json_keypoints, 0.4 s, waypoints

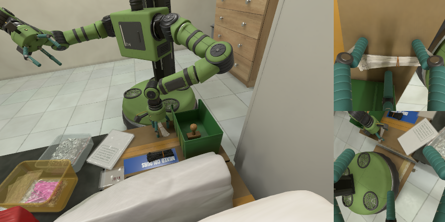R 493 -75 655, -13 76 -63, 99 13 -4, 102. L 331 266 279, 0 0 -100, -10 -99 0, 73. Camera 740 648 834, -62 -48 -62, -55 83 -10
{"right": {"points": [508.3, -166.6, 730.8, 432.2, -83.3, 657.3, 553.0, -66.8, 652.3]}, "left": {"points": [330.7, 266.0, 399.4, 325.9, 219.8, 279.4, 335.4, 312.2, 279.4]}}

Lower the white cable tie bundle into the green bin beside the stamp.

{"right": {"points": [508.4, -166.4, 731.1, 432.3, -83.1, 657.7, 553.1, -66.6, 652.6]}, "left": {"points": [330.6, 266.3, 401.5, 327.8, 239.4, 281.6, 333.3, 292.5, 281.4]}}
